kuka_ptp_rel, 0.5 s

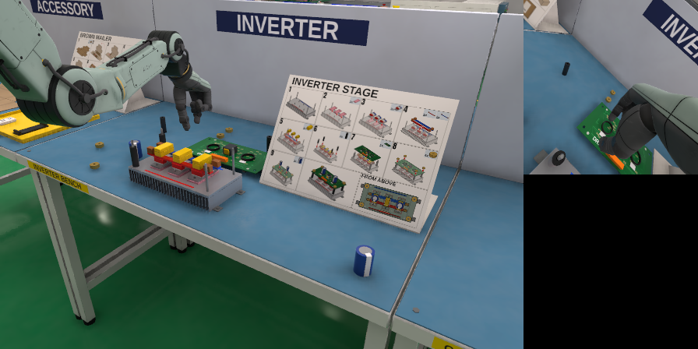R joints -14 25 75 -1 -64 2, 730 175 122, 0 0 -100, 98 21 -1, 22, tips 20 27 148, 20 85 150, 8 52 89, -13 48 80. Torso joints 763. Base. Camera -74 -586 517, 74 48 -46, 54 -84 0

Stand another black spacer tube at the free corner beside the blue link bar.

PTP_REL {A1 0.22, A2 0.18, A3 -0.54, A4 0.20, A5 0.29, A6 -0.22}
GRIP(22.5)
SET_base({forward 50.6, left -1.8, turn_left -4.41})
